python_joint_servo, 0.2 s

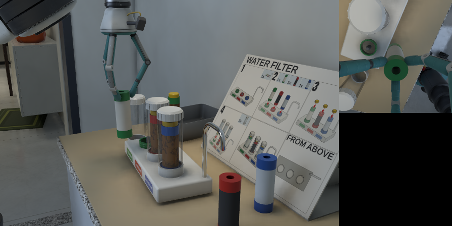R joints 129 61 -93 134 119 -98 -99, 420 -221 197, -1 -1 -100, -99 11 0, 32, tips 0 -21 198, 19 11 199, -20 12 199. Torso joints 264. Base. Camera 236 -1075 409, 32 90 -29, 94 -34 -1
arm.servo_j([2.257, 1.073, -1.627, 2.347, 2.080, -1.709, -1.735])
arm.gripper.move(0.032)
arm.move_thumb(0.000, -0.021, 0.198)
arm.move_index(0.019, 0.011, 0.199)
arm.move_middle(-0.020, 0.012, 0.199)
torso.move(0.264)
base.move(0.000, 0.000, 0.000)

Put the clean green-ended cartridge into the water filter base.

arm.servo_j([2.207, 0.956, -1.648, 2.217, 2.018, -1.675, -1.761])
arm.gripper.move(0.017)
arm.move_thumb(0.000, -0.004, 0.192)
arm.move_index(-0.006, -0.003, 0.189)
arm.move_middle(0.006, -0.002, 0.189)
